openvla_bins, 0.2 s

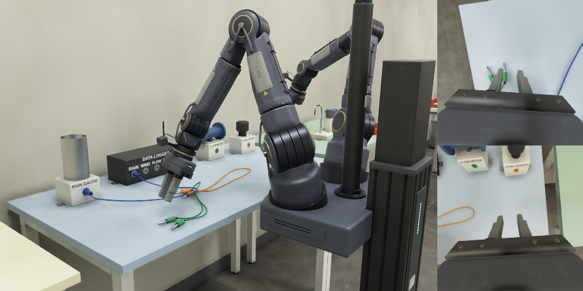R 288 -137 1805, -35 79 50, 66 -18 73, 30. L -155 147 1206, -39 92 -4, -55 -19 81, 30. Base. Camera 1259, -1 -97 -23

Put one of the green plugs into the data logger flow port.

128 128 128 128 128 128 70 138 140 126 128 115 125 71 128 128 128
